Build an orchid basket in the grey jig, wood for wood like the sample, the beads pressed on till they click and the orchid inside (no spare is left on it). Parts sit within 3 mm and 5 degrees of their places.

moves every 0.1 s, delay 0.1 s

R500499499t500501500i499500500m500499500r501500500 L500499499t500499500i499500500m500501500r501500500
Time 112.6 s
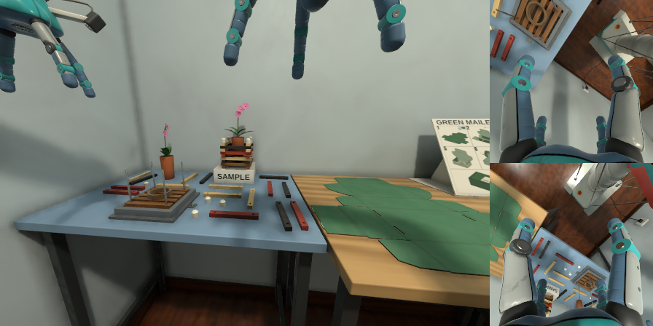C514 R516481294501600499402501521126t500427623i572500623m500572623r428500623e584438273 L419482318499600500598501479126t500573623i573500623m500427623r427500623e370441265 E514513

Rt500509500i491500500m500491500r509500500 L504496500t500491500i491500500m500509500r509500500
Rt500512500i488500500m500488500r512500500 L511491502t500488500i488500500m500512500r512500500
Rt500511499i489500499m500489499r511500499 L523490505t500489500i489500500m500511500r511500500
Rt500508499i490500499m500490499r510500499 L537494508t500492500i489500500m500511500r511500500
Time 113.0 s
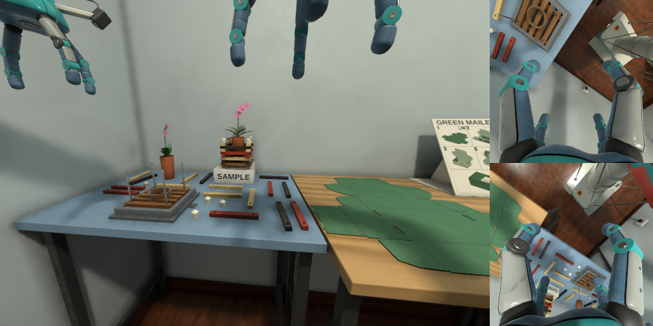C514 R516481294501600499402501521111t500438623i562500624m500562624r438500624e584438273 L422480319499600500598501479112t500562623i562500624m500438624r438500624e372440267 E514513

Rt500506500i489500500m500489500r511500500 L546498510t500494500i489500500m500511500r511500500
Rt500505500i488500500m500488500r512500500 L549500511t500495500i489500500m500511500r511500500
Rt500505500i488500500m500488500r512500500 L550502511t500495500i489500500m500511500r511500500e536485526
Rt500506500i488500500m500488500r512500500 L551502511t500494500i489500500m500511500r511500500
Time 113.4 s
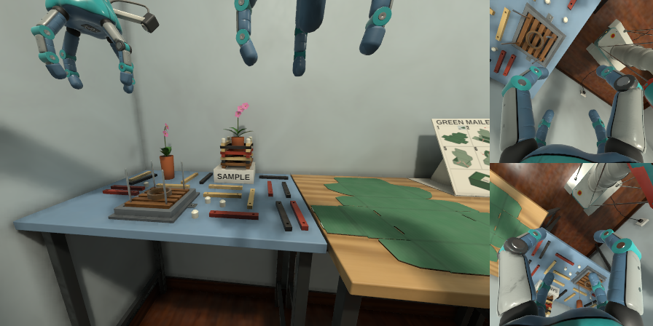C514 R516481294501600499402501521090t500446623i549500623m500549623r451500623e584438273 L443480324499600500598501479091t500554624i550500623m500450624r450500623e383434278 E514513

Rt500508500i488500500m500488500r512500500 L551501511t500492500i489500500m500511500r511500500
Rt500509500i488500500m500488500r512500500 L549503511t500491500i488500500m500512500r512500500
Rt500509500i488500500m500488500r512500500 L549503510t500491500i488500500m500512500r512500500
Rt500511500i495500500m500495500r505500500 L550503510t500491500i494500500m500506500r506500500
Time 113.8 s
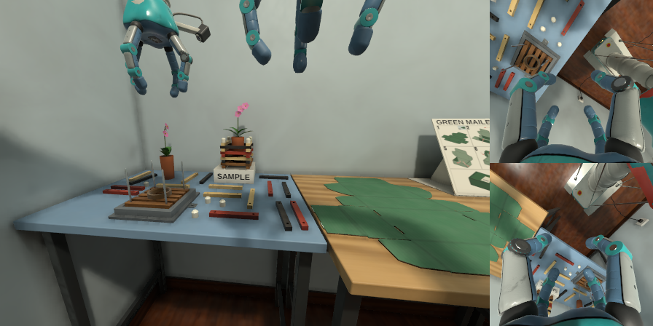C514 R516481294501600499402501521066t500455623i535500623m500535623r465500623e584438272 L465482330499600500598501479068t500545624i537500624m500463624r463500624e401430290 E514513

Rt500512500i495500500m500495500r505500500 L550503511t500488500i494500500m500506500r506500500e547498515
Ri499500500m500499500r501500500 L550503511i498500499m500502499r502500499
Rt500507498i485500496m500485496r515500496 L549502511t500491497i484500495m500516495r516500495
Rt500503500i499500500m500499500r501500500 L550503511t500496500i498500500m500502500r502500500
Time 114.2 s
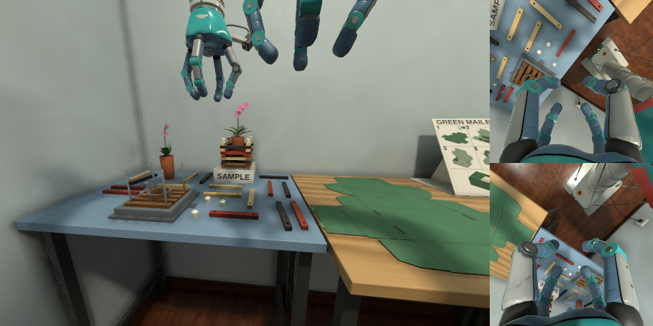C514 R516481294501600499402501521048t500468623i529500623m500529623r471500623e584438273 L487484335500600499598500479049t500532624i530500623m500470623r470500623e422429298 E514513

Rt500509498i488500496m500488496r512500496 L548503510t500491498i490500497m500510497r510500497
Rt500501501i505500501m500505501r495500501 L545503509501500500500t500483494i481500491m500519491r519500491
L537503507t500501500i505500501m500495501r495500501
L526502505
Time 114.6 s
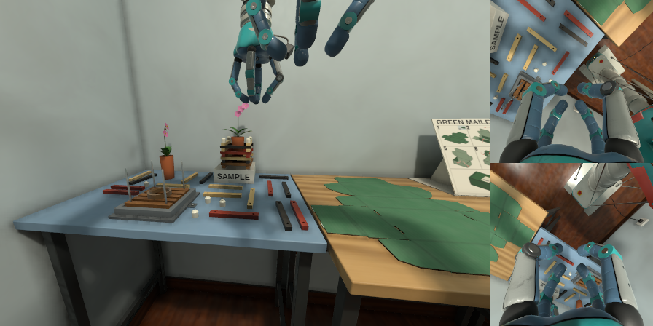C514 R516481294501600499402501521034t500474622i521500621m500521621r479500621e584438272 L506486340499600499598500479025t500521621i517500619m500483619r483500619e445434301 E514513

Ri504500501m500504501r496500501 L514500503
L504499500
L500498499t500501501
hold
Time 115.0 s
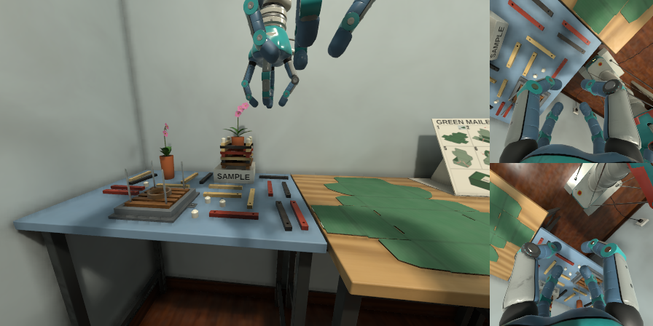C514 R516481294501600499402501521043t500471623i528500623m500528623r472500623e584438272 L513487342499600500598501479043t500528623i528500623m500472623r472500623e454437301 E514513

hold
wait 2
R499497498 L500497498
hold
hold
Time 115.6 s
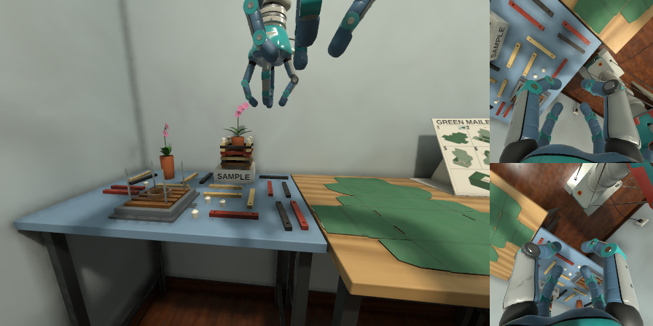C514 R516480294501600499402501521044t500471623i529500623m500529623r471500623e584438272 L513487342500600500598500479043t500529623i528500623m500472623r472500623e453437301 E514513

hold
B500500501
B501500508
L499498499 B502500521
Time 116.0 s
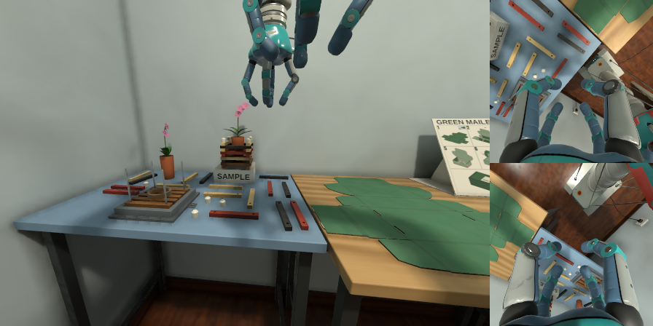C514 R516480294501600499402501521044t500471623i529500623m500529623r471500623e584438272 L513487342500600500598500479043t500529623i528500623m500472623r472500623e453437301 E514513

B504501536
L498498499 B505502548
B506503556
L499500500 B507505563
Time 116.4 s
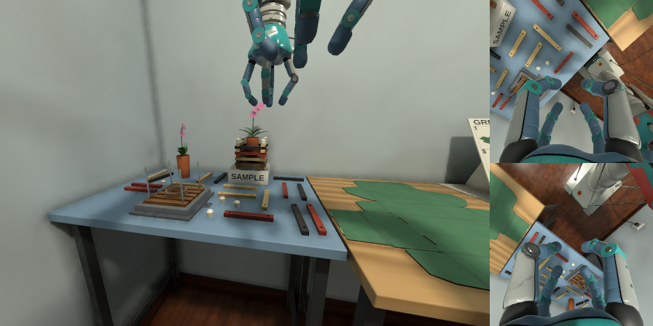C514 R516480294501600499402501521044t500471623i529500623m500529623r471500623e584438273 L513486342500600500598500479043t500529623i528500623m500472623r472500623e453437301 E514513

R499499500 B508508565
B508510563
R499499500 L500499500 B508513558
B508516555
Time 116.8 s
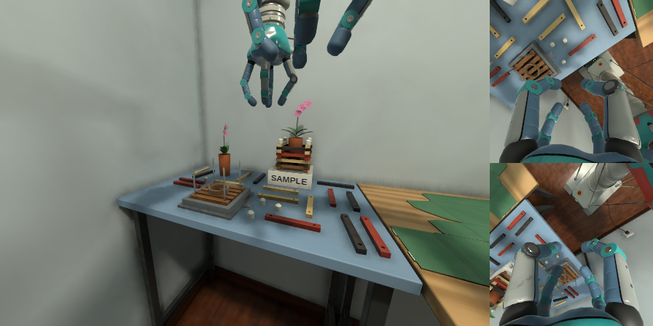C514 R516480294501600499402501521044t500471623i529500623m500529623r471500623e584438273 L513487342500600500598500479043t500528623i528500623m500472623r472500623e453437301 E514513

B507518548
B507521536
B506523530
B505524515
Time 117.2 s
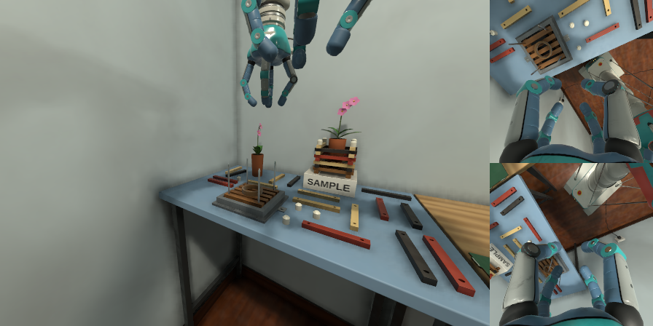C514 R516480294501600499402501521044t500471623i529500623m500529623r471500623e583438273 L513487342500600500598500479043t500528623i528500623m500472623r472500623e453437301 E514513

L501498498 B505525510
B510526506
R500498498 B519526505
B530526494
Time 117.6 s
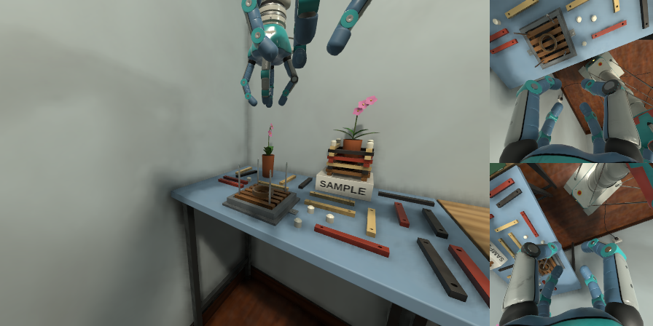C514 R516480294500600500402501521044t500471623i529500623m500529623r471500623e583438273 L513486342499600500598501479043t500528623i528500623m500472623r472500623e453437301 E514513

L502502503 B541525491
L502500501500500500500 B550525492
B557524493
B562524494
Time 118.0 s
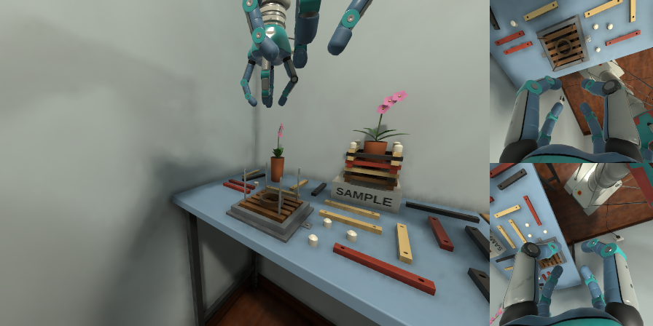C514 R516480294500600499402501522044t500471623i529500623m500529623r471500623e583438272 L513487342500600500598500479043t500528623i528500623m500472623r472500623e453437301 E514513

B567524495
B568523495
B566523495
B563523493
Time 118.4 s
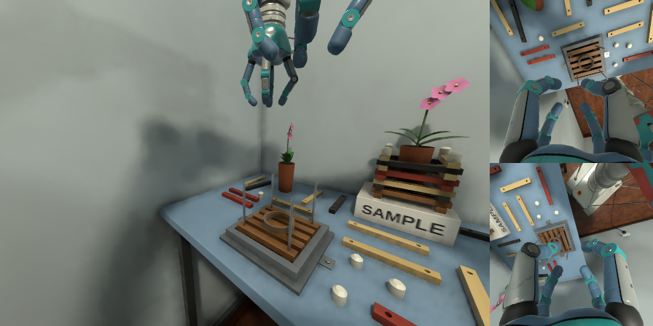C514 R516480294500600499402501521044t500471623i529500623m500529623r471500623e583438272 L513487342500600500598500479043t500528623i528500623m500472623r472500623e453437300 E514513

B557522491
R500499499 B548522489
B540522486
L500498497 B529522483
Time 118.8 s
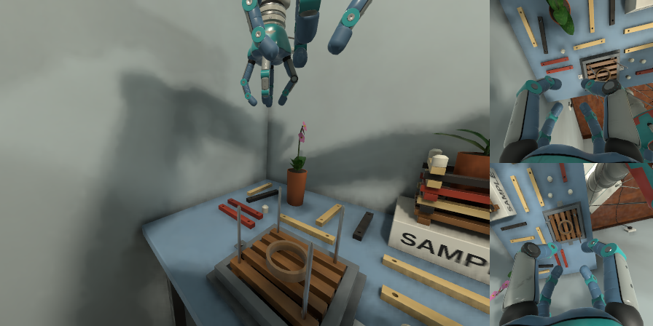C514 R516480294500600499402501521044t500471623i529500623m500529623r471500623e583438272 L513487342500600500598500479043t500528623i528500623m500472623r472500623e453437300 E514513

B517522481
hold
hold
hold
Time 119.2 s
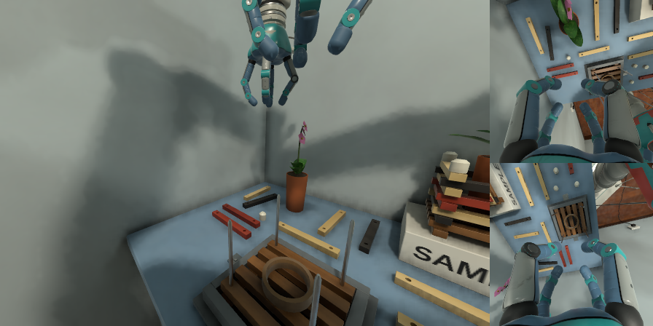C514 R516480294501600499402501521044t500471623i529500623m500529623r471500623e584438272 L513487341500600500598500479043t500528623i528500623m500472623r472500623e453437300 E514513

hold
R500498500 L500498500 B500500500
R500492498e499510507 L501492498e499501503
R499484496e496515513 L498482497e496499506
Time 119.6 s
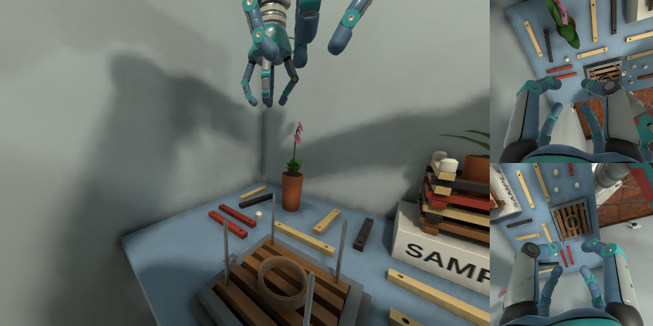C514 R516480294501600499402501522044t500471623i529500623m500529623r471500623e584438272 L513487342500600500598500479043t500528623i528500623m500472623r472500623e453437300 E514513

R499480500e495510511 L498480500e497495506
R500482502e495505508 L500482501e499493505
R500486499e495506507 L500486498e500496504
R500493498e495510505 L499493498e501502504
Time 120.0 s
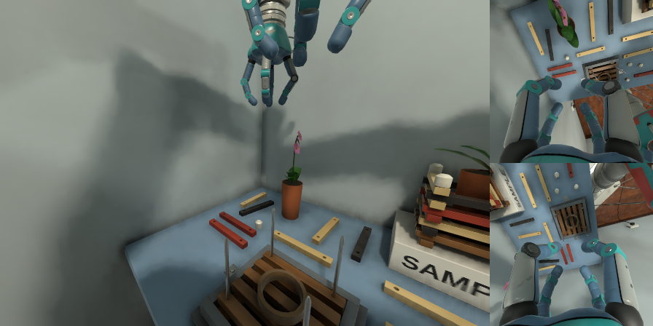C514 R516480294500600499402500521044t500471623i529500623m500529623r471500623e582449277 L513487342500600500598500479043t500528623i528500623m500472623r472500623e452443303 E514513

hold
hold
hold
hold
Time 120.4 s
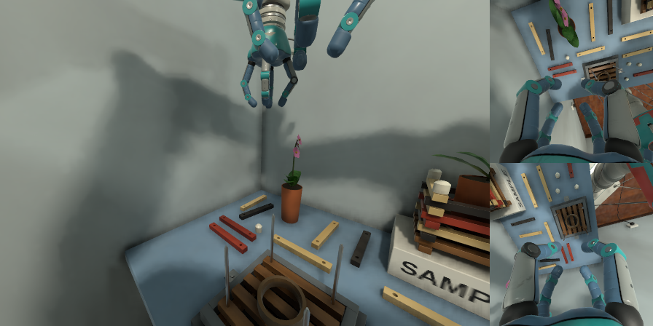C514 R516481294500600499402501521044t500471623i529500623m500529623r471500623e580454278 L513487342500600500598500479043t500528623i528500623m500472623r472500623e452445304 E514513

E497502
E479511
E449526
E416543
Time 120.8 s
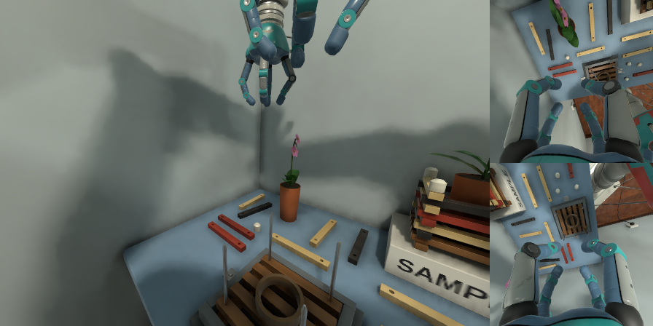C515 R514480294501600499402501519044t500471623i529500623m500529623r471500623e579453280 L510487342500600500598500482043t500528623i528500623m500472623r472500623e450444302 E512514

E393555
E387558
L501499500 E400552
R501499499 E430536
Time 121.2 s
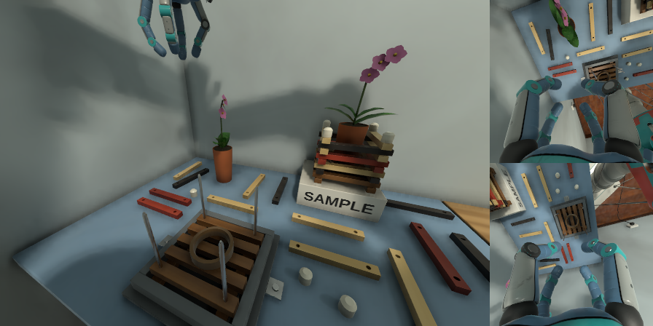C526 R486475294501600500402501479044t500471623i529500623m500529623r471500623e551448306 L464482336500600500598500522043t500528623i528500623m500472623r472500623e424439276 E489526

hold
hold
hold
hold
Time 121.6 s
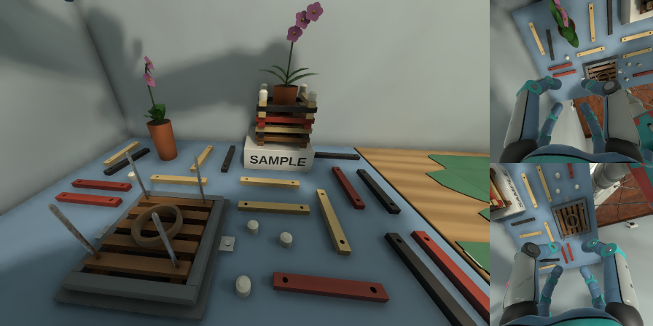C534 R471472289501600500410501456044t500471623i529500623m500529623r471500623e531445317 L439479325500600500590500544043t500528623i528500623m500472623r472500623e415437257 E475533

hold
hold
hold
Re503491499
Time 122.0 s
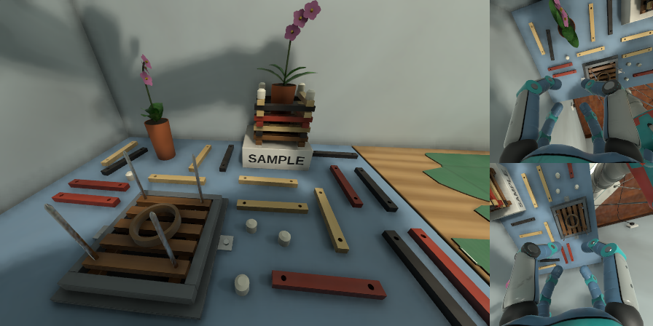C534 R471472289501600500410501456044t500471623i529500623m500529623r471500623e531445317 L439479324500600500589500545043t500528623i528500623m500472623r472500623e415437257 E475533

Re509477497
R500498498e513469495
Re512468492
Re512468490
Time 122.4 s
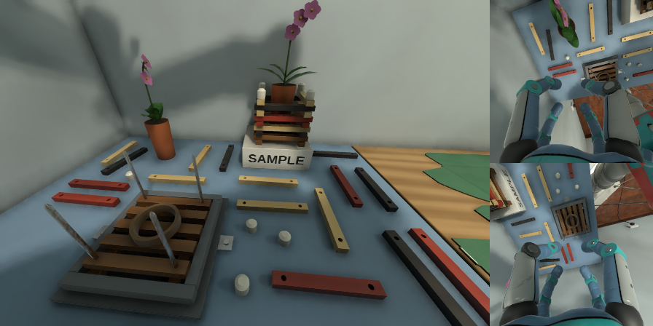C534 R471472289501600500410501456044t500471623i529500623m500529623r471500623e534437316 L439479324500600500589500545043t500528623i528500623m500472623r472500623e415437257 E475533

Re511469488
Re509470486
Re507471483
Re506471481
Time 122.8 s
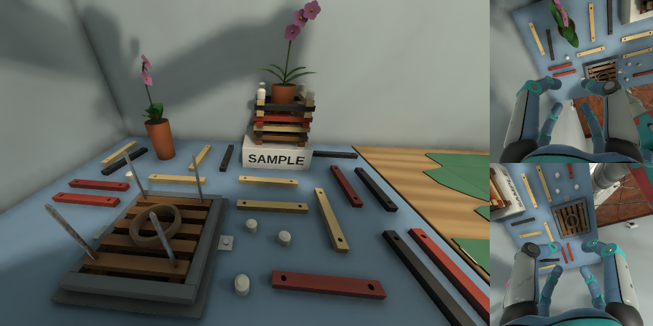C534 R471472289501600500410501456044t500471623i529500623m500529623r471500623e539423310 L439479324500600500589500545043t500528623i528500623m500472623r472500623e415437257 E475533

Re504473480
R500498499e503481484
Re501492493
hold
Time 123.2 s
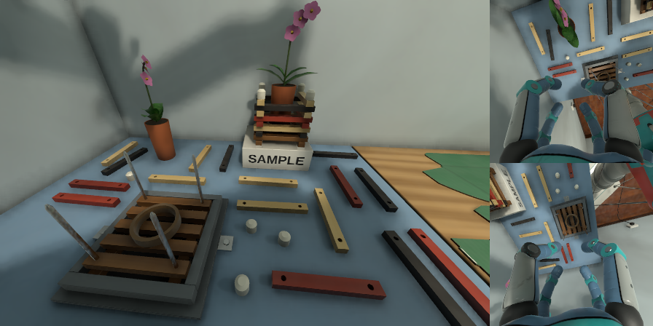C534 R471472289501600500410501456044t500471623i529500623m500529623r471500623e541412302 L439479324500600500589500545043t500528623i528500623m500472623r472500623e415437257 E475533

hold
hold
R508498498
R518499498500499500500
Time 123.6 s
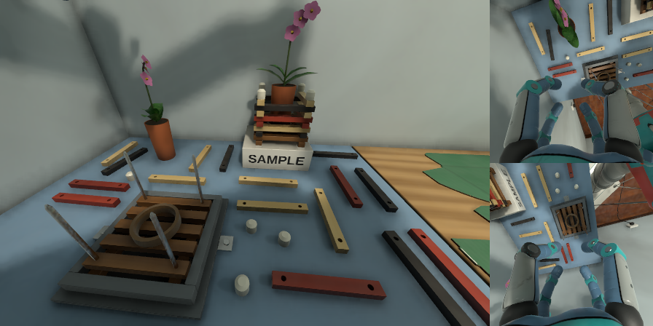C534 R471472289501600499410501456044t500471623i529500623m500529623r471500623e541412302 L439479324500600500589500545043t500528623i528500623m500472623r472500623e415437257 E475533

R530506500
R540514502500498500500e536500511
R545520505501498500500e540502511
R545522508501498500500e541506512
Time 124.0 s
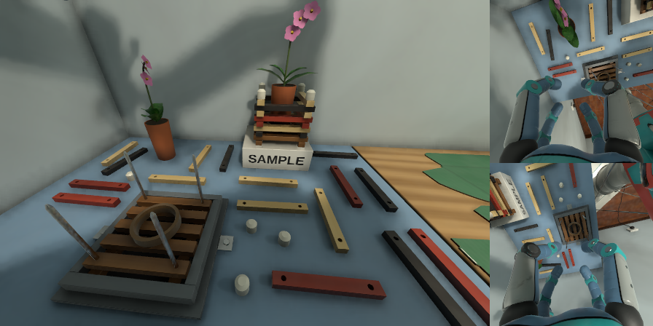C534 R483476289501600499411500454044t500471623i529500623m500529623r471500623e552411306 L439479324500600500589500545043t500528623i528500623m500472623r472500623e415437257 E475533

R544524510500498500500e540509512
R543525512500497500500e539512511
R542525514500497500500e539514509
R541525516500498499500e539516507
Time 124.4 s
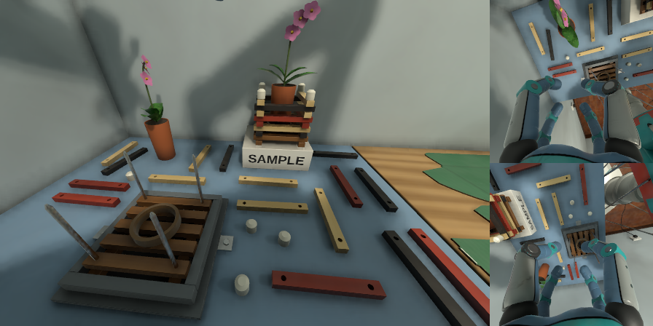C534 R502487294500600500413500451044t500471623i529500623m500529623r471500623e570415311 L439479324500600500589500545043t500528623i528500623m500472623r472500623e415437257 E475533

R540525518500497499500e539518505
R540525520500497500500e540520502
R539525521501497500500
R538526522501497500500
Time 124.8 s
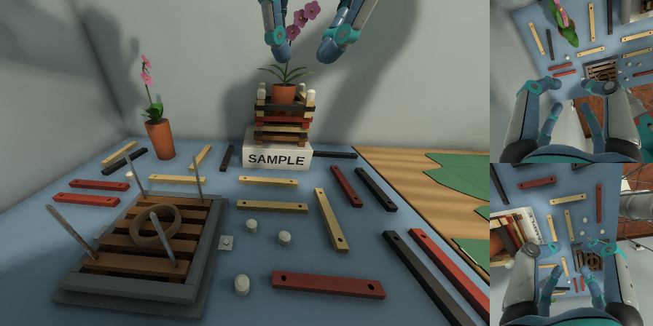C534 R520499302500600499415500447044t500471623i529500623m500529623r471500623e588423314 L439479324500600500589500545043t500528623i528500623m500472623r472500623e415437257 E475533

R537526524500497500500
R536525526500497499500
R535525527501497499500
R534525529501497500500e525515490
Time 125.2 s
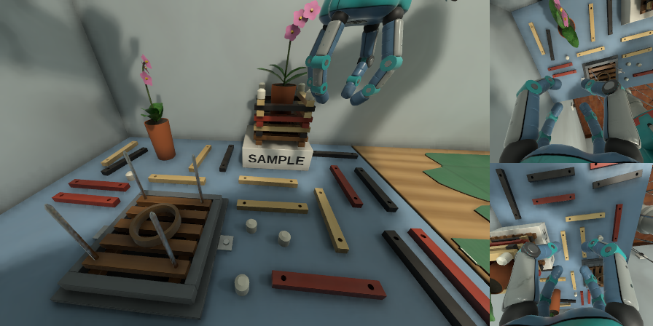C534 R536510313500600499418500443044t500471623i529500623m500529623r471500623e605433312 L439479324500600500589500545043t500528623i528500623m500472623r472500623e415437257 E475533

R533525531501498500500
R531525532501498500500
R529525533500497500500
R529525534
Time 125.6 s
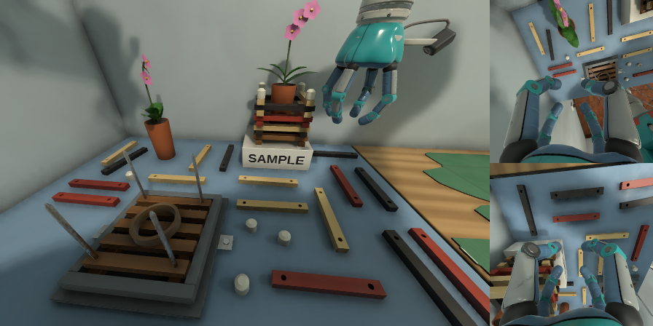C534 R550522327500600500420500440044t500471623i529500623m500529623r471500623e614440309 L439479324500600500589500545043t500528623i528500623m500472623r472500623e415437257 E475533

R526524535501498500500
R524524536501497500500
R520524535e492509510
R516523532501499500500e489509512
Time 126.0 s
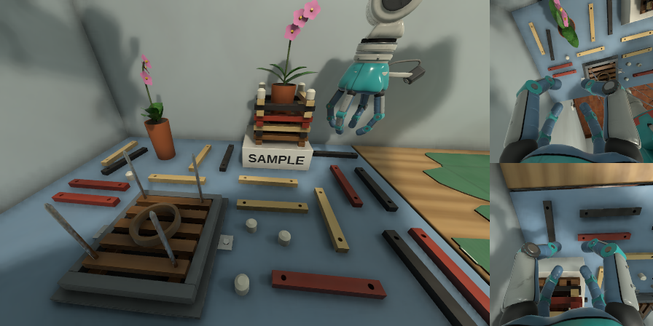C534 R562534343500600500423500437044t500471623i529500623m500529623r471500623e616445310 L439479324500600500589500545043t500528623i528500623m500472623r472500623e415437257 E475533

R510519523501499500500
R506514513
R502507505
R500501500
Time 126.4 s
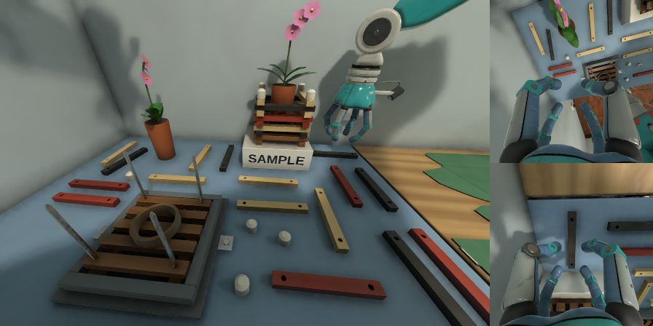C534 R567543354500600500423500436044t500471623i529500623m500529623r471500623e612449314 L439479324500600500589500545043t500528623i528500623m500472623r472500623e415437257 E475533

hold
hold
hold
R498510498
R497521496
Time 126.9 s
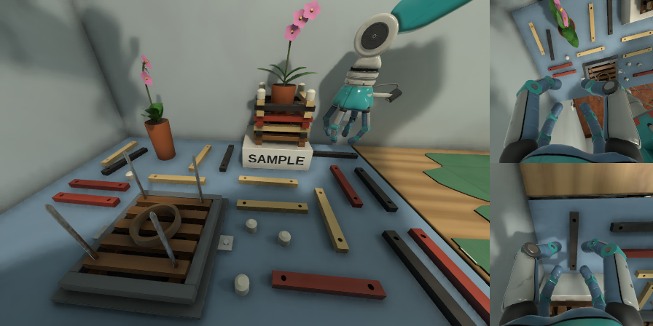C534 R567544354500600500423500436044t500471623i529500623m500529623r471500623e612449314 L439479324500600500589500545043t500528623i528500623m500472623r472500623e415437257 E475533

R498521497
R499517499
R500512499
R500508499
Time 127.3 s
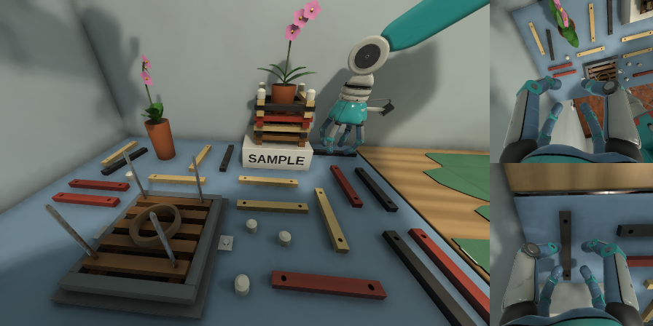C534 R566553354500600500423500436044t500471623i529500623m500529623r471500623e609454317 L439479324500600500589500545043t500528623i528500623m500472623r472500623e415437257 E475533

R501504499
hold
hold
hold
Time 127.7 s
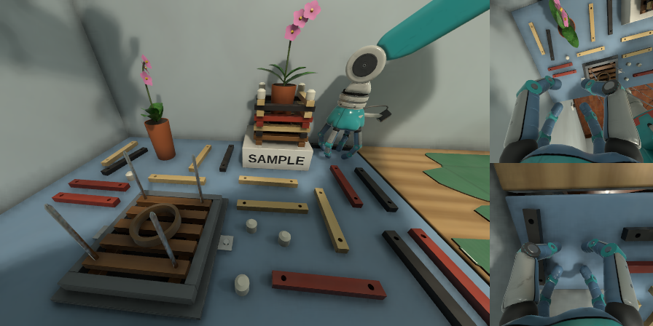C534 R566556353500600500423500436044t500471623i529500623m500529623r471500623e608455318 L439479324500600500589500545043t500528623i528500623m500472623r472500623e415437257 E475533

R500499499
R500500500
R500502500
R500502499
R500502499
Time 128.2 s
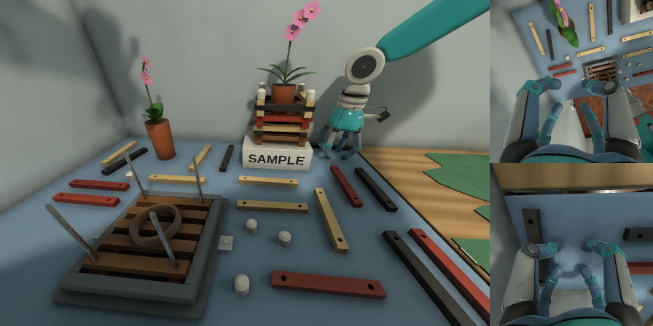C534 R566557354500600500423500436044t500471623i529500623m500529623r471500623e608455318 L439479324500600500589500545043t500528623i528500623m500472623r472500623e415437257 E475533

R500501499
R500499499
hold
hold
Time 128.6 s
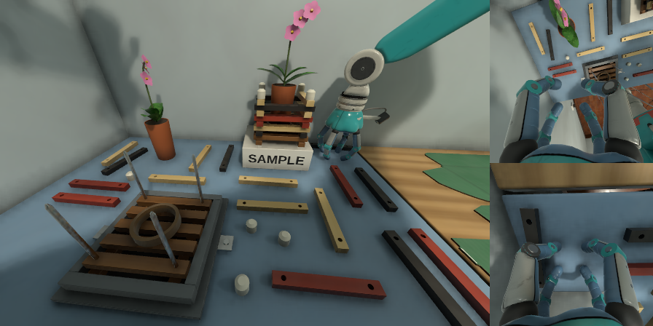C534 R565557354500600500423500436044t500471623i529500623m500529623r471500623e608456318 L439479324500600500589500545043t500528623i528500623m500472623r472500623e415437257 E475533

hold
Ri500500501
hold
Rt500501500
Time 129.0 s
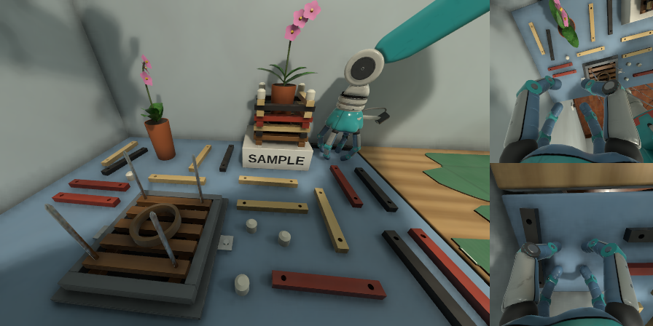C534 R565557354500600500423500436044t500471623i528500623m500529623r471500623e608456318 L439479324500600500589500545043t500528623i528500623m500472623r472500623e415437257 E475533

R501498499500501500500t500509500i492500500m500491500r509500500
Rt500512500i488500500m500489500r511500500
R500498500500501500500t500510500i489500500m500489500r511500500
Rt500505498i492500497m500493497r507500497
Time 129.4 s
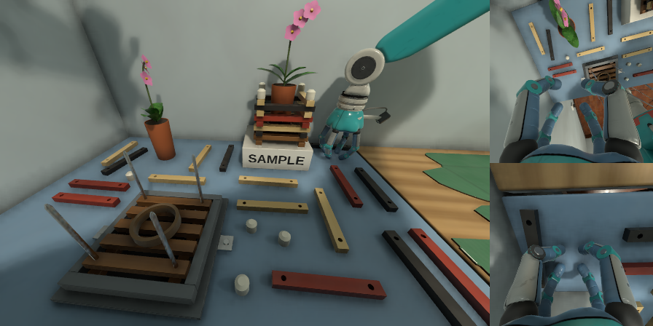C534 R566557353500600500423500437027t500481623i521500624m500521623r479500623e608456318 L439479324500600500589500545043t500528623i528500623m500472623r472500623e415437257 E475533

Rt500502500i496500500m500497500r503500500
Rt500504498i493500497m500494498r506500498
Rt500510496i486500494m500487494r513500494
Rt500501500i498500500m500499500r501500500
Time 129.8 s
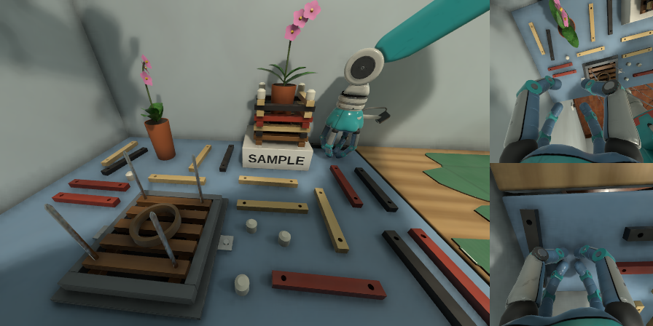C534 R566557354500600500422500437015t500486622i513500622m500514622r486500622e608456318 L439479324500600500589500545043t500528623i528500623m500472623r472500623e415437257 E475533

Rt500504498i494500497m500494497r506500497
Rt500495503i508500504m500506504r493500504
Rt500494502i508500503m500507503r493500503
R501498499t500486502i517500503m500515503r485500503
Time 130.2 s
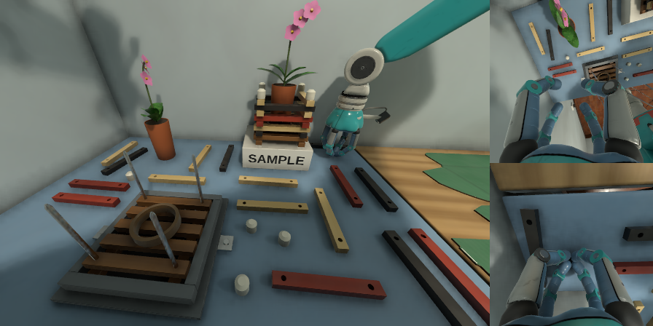C534 R565557354500600500422500437011t500487622i511500621m500512621r488500621e608456318 L439479324500600500589500545043t500528623i528500623m500472623r472500623e415437257 E475533

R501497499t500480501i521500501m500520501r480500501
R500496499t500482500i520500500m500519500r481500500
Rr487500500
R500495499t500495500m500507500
